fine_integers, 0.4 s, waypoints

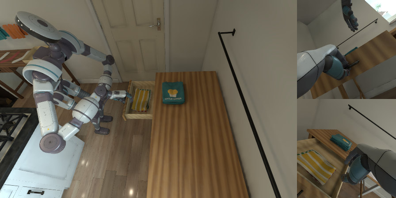R 607 -169 896, 23 5 -97, 96 16 24, 41, tips 21 27 153, 30 89 155, 6 89 155. L 510 -15 699, 83 0 -56, -56 0 -83, 0, tips 21 -49 153, 31 -61 153, 7 -61 151. Base. Camera 972 -858 1886, -14 57 -81, 99 8 -12
60711,-16923,89631,19227,22786,2874,4109,2085,2744,15331,2989,8909,15491,559,8876,15464,51045,-1488,69899,-16324,16232,-8686,0,2085,-4885,15264,3089,-6097,15299,659,-6098,15089,0,0,0

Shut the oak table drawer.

60692,-16923,89606,19229,22788,2874,4105,2107,2776,15337,2982,8831,15486,564,8818,15458,55527,-1445,70119,-16565,16423,-8519,0,2457,-7667,14136,2892,-4665,14611,665,-5971,15018,23,-7,3
